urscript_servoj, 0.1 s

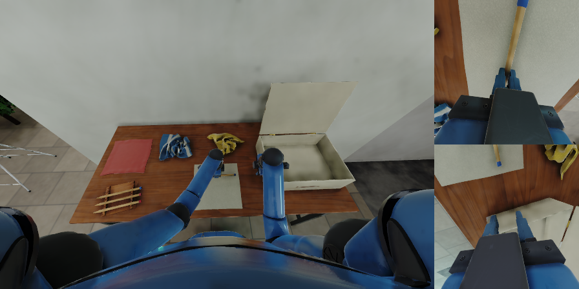R joints 2 -3 126 -1 -107 -92, 447 -235 184, 27 -3 -96, 96 0 27, 40. L joints -29 19 73 0 -91 -61, 490 -14 35, 0 0 -100, -100 0 0, 11. Torso joints 756. Base. Camera 104 -3 874, 60 -2 -80, -4 -100 0
servoj([0.0386, -0.0458, 2.1963, -0.0253, -1.8746, -1.6121]) # right
rq_move(146) # right
servoj([-0.5088, 0.3252, 1.2660, 0.0045, -1.5904, -1.0638]) # left
rq_move(225) # left
set_torso([0.756])
set_base([0.000, 0.000, 0.0000])

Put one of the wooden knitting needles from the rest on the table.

servoj([-0.5094, 0.3252, 1.2577, 0.0045, -1.5826, -1.0633]) # left
rq_move(235) # left
set_base([0.000, 0.000, 0.0002])
